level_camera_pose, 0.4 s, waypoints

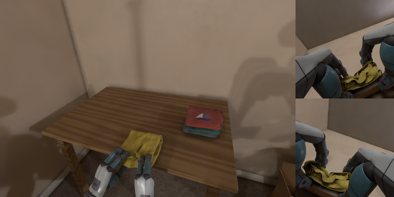R -37 530 428, 8 3 100, 1 -100 3, 49, tips 22 8 154, 30 77 155, 6 78 154. L -127 535 459, 60 4 80, -3 100 -3, 38, tips 21 -20 153, 30 -78 155, 6 -79 155. Base. Camera 551, -3 48 88, 100 5 0
R491633357508503600501400503049t500500500i500500500m500500500 L468634365560504580497600497038t500500500i500500500m500500500 B500500500

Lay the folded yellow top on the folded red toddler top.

R491633357508504600501400504040t500502500i500491500m500492500 L468633365560504580496600497029i500511499m500510499
